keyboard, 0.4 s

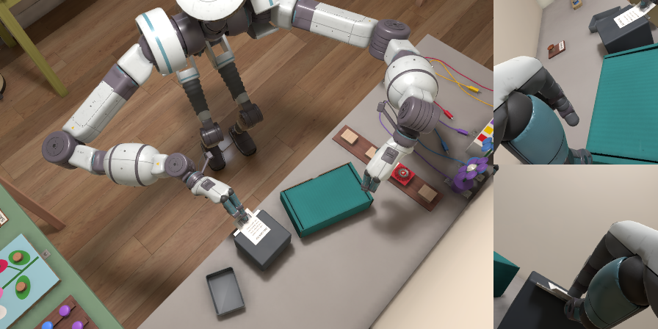R -93 1285 447, 57 61 -55, 44 -79 -42, 0, tips 21 49 152, 25 68 155, 9 54 88. L 303 1216 529, -4 100 -4, 57 6 82, 20, tips 22 -30 153, 23 -86 155, 8 -54 92. Base. Camera 2274, -5 90 44, 100 6 0

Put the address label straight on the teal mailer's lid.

R> d4 r34 s4 middle 0 0 -5
